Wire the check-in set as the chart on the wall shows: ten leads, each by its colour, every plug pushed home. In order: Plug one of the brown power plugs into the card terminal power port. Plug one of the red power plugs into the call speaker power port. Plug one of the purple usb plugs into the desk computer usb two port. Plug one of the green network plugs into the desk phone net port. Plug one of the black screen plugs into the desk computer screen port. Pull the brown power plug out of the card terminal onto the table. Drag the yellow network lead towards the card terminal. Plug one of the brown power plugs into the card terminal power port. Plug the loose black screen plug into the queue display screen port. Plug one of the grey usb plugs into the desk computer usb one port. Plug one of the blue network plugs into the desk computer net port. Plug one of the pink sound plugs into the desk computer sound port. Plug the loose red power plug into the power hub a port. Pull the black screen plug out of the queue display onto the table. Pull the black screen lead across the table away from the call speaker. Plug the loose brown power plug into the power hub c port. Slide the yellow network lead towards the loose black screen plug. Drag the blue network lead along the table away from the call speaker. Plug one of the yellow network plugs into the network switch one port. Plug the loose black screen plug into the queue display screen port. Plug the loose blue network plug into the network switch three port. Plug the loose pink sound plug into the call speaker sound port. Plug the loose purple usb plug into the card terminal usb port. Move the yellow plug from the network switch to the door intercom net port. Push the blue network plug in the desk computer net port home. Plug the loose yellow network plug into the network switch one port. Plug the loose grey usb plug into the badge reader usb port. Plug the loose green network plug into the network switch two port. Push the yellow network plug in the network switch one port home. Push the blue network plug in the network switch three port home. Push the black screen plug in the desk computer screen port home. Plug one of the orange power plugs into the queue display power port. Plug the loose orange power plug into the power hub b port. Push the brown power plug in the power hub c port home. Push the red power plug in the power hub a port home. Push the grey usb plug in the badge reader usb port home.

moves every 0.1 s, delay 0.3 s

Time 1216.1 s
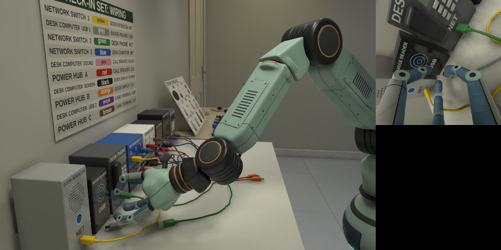C513 R461580405415548523546588484033t500475647i521512647m479512647e570494427

R499507502500484493500
R498509501500484493500
R497510501501484493500
R497509501501484493500
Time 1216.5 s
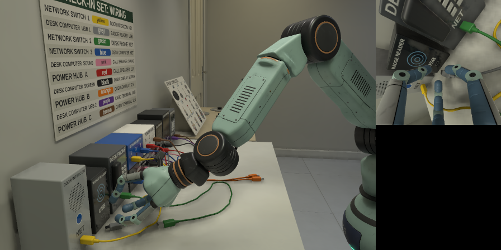C513 R460583405417556504556583497033t500475647i521512647m479512647e571492433

R497508501500484493500
R496506501500487494500
R496505500500491495500
R497503499500495497500
